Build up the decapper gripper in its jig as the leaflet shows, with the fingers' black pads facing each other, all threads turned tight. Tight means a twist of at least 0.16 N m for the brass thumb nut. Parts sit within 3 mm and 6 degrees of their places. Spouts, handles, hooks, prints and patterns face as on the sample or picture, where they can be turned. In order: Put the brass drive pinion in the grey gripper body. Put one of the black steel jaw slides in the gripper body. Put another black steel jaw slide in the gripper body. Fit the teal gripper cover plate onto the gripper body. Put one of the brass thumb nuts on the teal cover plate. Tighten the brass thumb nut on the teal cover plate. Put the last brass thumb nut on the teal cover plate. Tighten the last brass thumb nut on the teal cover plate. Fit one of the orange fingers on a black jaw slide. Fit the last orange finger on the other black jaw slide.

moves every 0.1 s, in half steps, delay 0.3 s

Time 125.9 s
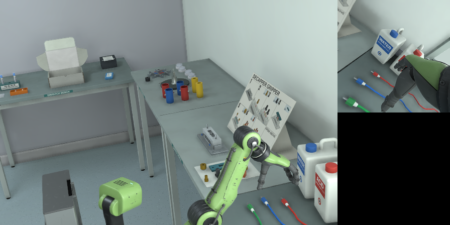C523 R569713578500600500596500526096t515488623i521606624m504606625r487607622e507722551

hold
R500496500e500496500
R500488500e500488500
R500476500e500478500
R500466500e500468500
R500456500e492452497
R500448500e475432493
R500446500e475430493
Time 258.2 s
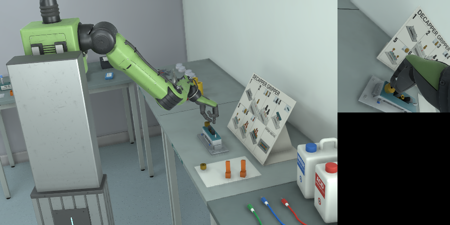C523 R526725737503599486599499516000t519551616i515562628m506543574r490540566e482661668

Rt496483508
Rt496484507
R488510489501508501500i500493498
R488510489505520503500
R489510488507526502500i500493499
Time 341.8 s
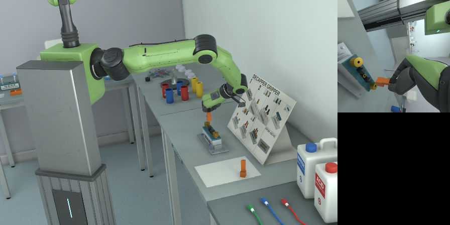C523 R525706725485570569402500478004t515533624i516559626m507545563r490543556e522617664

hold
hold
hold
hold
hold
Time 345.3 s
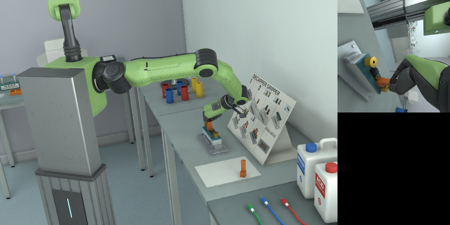C523 R525717725484570569402500478004t515533624i516559626m507545563r490543556e522631664

R500506500
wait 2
R500502500t504515496i502486495
R501500499t505515496
R501500499501500501500
R501500499t503511497i502489497
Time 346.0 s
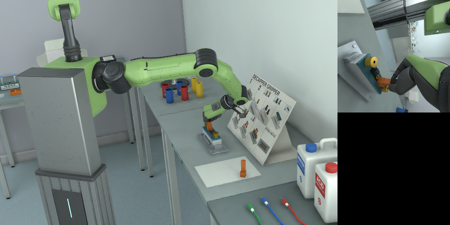C523 R525718726485571569403501478004t514532624i516559626m507545563r490543556e522631664

R501498499t501504499i501496499
R500498500499500501500t499499500i500501500
Rt499498500i499502500
Rt499497500i499503500
Rt500496500i500503500
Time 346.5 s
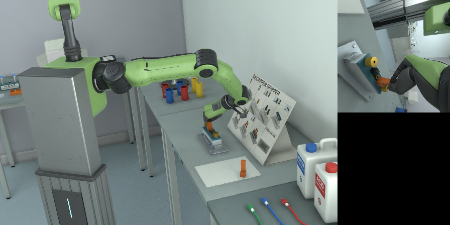C523 R526717725484570570403500478005t515532624i516559626m507545563r490543556e522631664

Rt500496500i500506499m500499505r500498504
Rm500499504r500497506
Rm500499507r500498508
R500498500i500501500
R500488500m500501504r500500504e500492500
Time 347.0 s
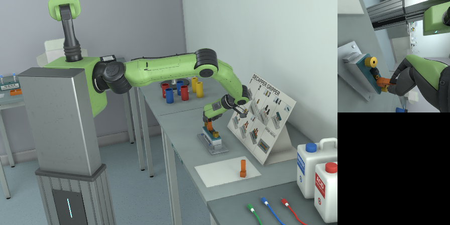C523 R526717725484570569403499478012t515528624i515564626m507545564r490542556e522631664

R500474500m500500502e500476500
R497464500m499500502e500464500
R497462500m499500502r500500501e500462500
R499474499m500500502e500474500
R499490499m500500502
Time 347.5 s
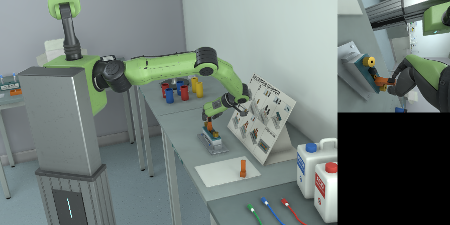C523 R526714725483570569403499478014t514526624i515567625m507544571r490540565e522628664

hold
hold
hold
hold
R505502482501504504500t501497500i500503500
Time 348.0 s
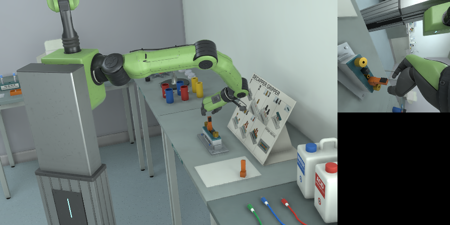C523 R525709725483570569403499478014t514526624i516567625m506544574r490540566e522623664

R513506461501506510500
R522512437502510514500
R527516419502514517500t500499500
R528516408503516516500
R528516405504516513500
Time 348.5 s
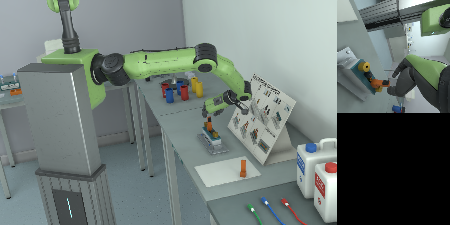C523 R527710720482569570402494481018t515524624i516570625m506544574r490540566e522625661

R528518405502518511500
R528518405501518510500
R528516405500520506500
R528516405499520501500
R526516407497522497500
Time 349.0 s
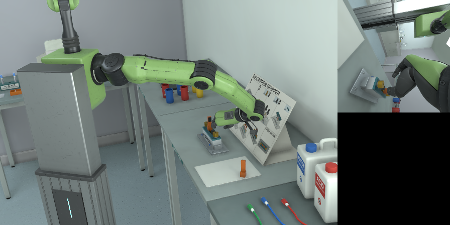C523 R536714695485565575402481496018t515523624i516570625m506544574r490540566e519636646

R526516407496522496500
R526516407495524494500
R526516407493526493500
R525516411493526490500
R521514419493524490500
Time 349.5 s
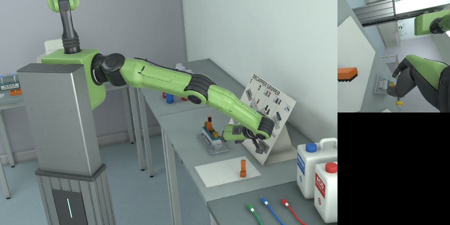C523 R544719668500566575403482516018t515523624i516570625m506544574r490540566e513645635

R516510437493520493500
R512508457495514494500
R508504479496508496500
R503502495
hold
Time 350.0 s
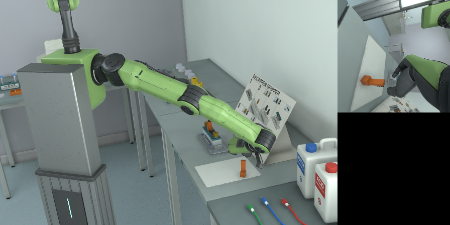C523 R550722647521569569408491538018t515523624i516570625m506544574r490540566e507652627

hold
R499510501499502499500
R499522501496502496500
R497528500496504493500
R497530500496504493500t500504500i500497500
R497526500495504494500t500505500i500496500
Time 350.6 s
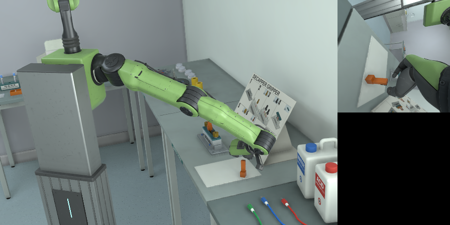C523 R551724645524570567409493540018t515523624i516570625m506544574r490540566e507653626

R499518501t500505500
R500508500t500504500i500496500
Rt500504500i500496500
Rt500504500i500496500
R500500500500500500500t500504500i500495500
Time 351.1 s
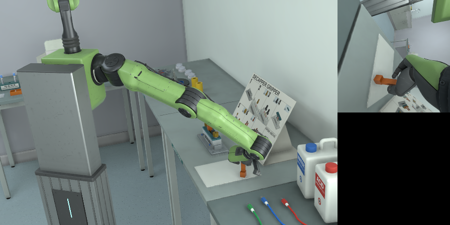C523 R551731645530571564410499543013t515528624i516567625m506544574r490540566e505654624

Rt500504500i500495500
Rt500504500i500495500
Rt500503499i500497499
Rt500508497i501492497m500500498r500501498
R500498500t501513495i502488495m500500497r500500497
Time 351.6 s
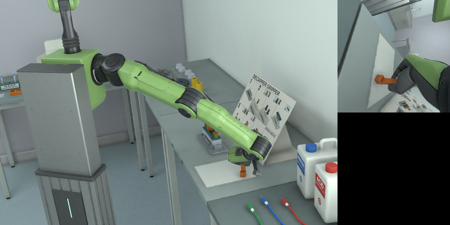C523 R551731645530571564410499543005t515533625i516562626m506544574r490540566e505654624

R500490500m500500497r500500497e500492500
R499482501t501513496i502488496m500500497r500500497e500480500
R499478501m500500497r500500497e500478500
R499486501m500500497r500500497e499486499
hold
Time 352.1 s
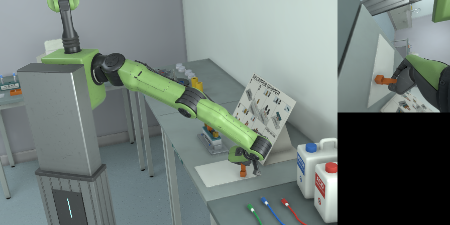C523 R551730645530571564410499543003t515534624i516560625m506544572r490540563e505653624

Rm500500497r500501497
hold
hold
R492492518503492503500m500500497r500501498
R487482539504484507500
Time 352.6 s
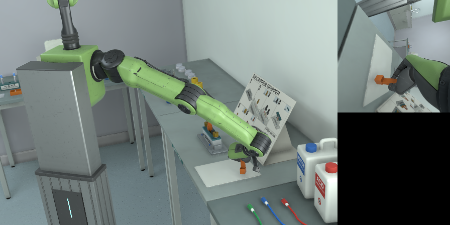C523 R551728645530571564410499543003t515534624i516560625m506544568r490541559e505650624

R484472563507478510500
R479466581509472513500m500501498r500501499
R474464591509468513500
R472462595508468512500
R472462598507470510500
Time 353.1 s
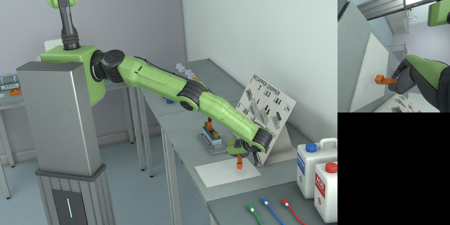C523 R548724653520570569406494534003t515534624i516560625m506544564r490542556e508647627

R470464599505472509500
R470466599504472504500
R470468599503474500500
R469472600500476497500
R469474600499476493500
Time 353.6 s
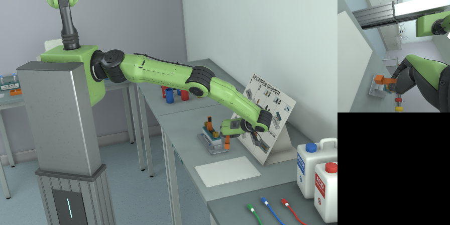C523 R540714679492566575402482505004t515534624i516560625m506545562r490543556e516638639

R468482599499478487500
R469494592497482481500
R477512564497490481500
R487522536498496483500
R494518514498498489500
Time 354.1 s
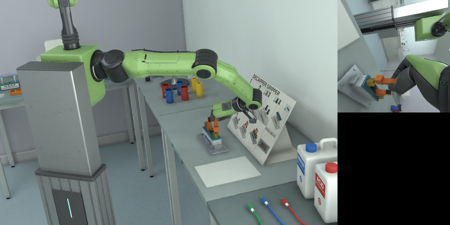C523 R531708707478567571403487482004t515534624i516560625m506545562r490543556e521627655

R500506503
hold
hold
hold
hold
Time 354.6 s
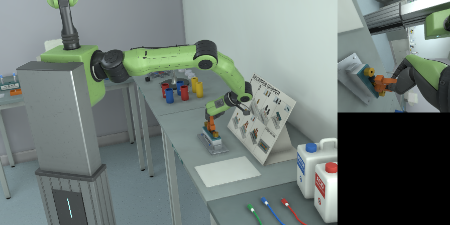C523 R528711716482571568403498476004t515534624i516560625m506545562r490543556e522623662

R500502500
R500504500
R500506500
R499506501
R499506501
R500508500e499508499
R500510500e500514497
